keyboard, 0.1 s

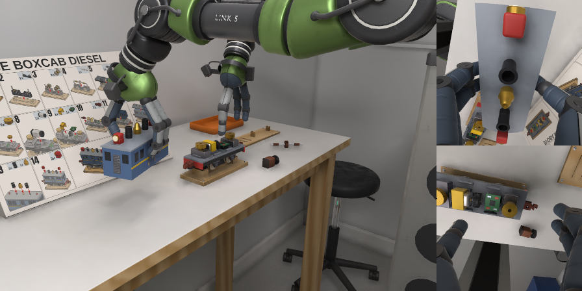R 38 236 901, -1 100 4, 38 -3 92, 112, tips 0 -65 146, 12 64 147, -12 64 148. L -146 227 681, 3 100 -1, -95 3 32, 49, tips 0 32 144, 12 -34 147, -12 -34 146. Base. Camera 351, 1 31 95, 100 -2 0

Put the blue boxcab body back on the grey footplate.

R> d5 i2 q11 j1 x16 thumb 0 5 0 index 0 -5 0 middle 0 -4 0 L> x15
